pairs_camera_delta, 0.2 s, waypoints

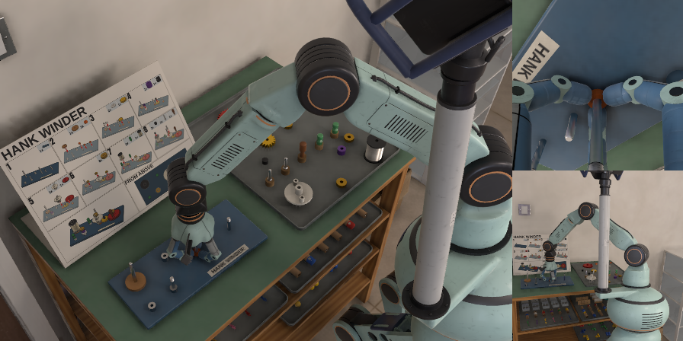R -134 187 1354, 1 65 76, -83 -42 36, 13, tips 0 -15 132, 12 8 131, -12 7 132. Base. Camera 1162, 0 -65 -76

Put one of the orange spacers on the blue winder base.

position x=-1 y=-1 z=-2 grip=+2 thumb thumb_x=+0 thumb_y=-2 thumb_z=+0 index index_x=+2 index_y=+1 index_z=+1 middle middle_x=-2 middle_y=+1 middle_z=+0
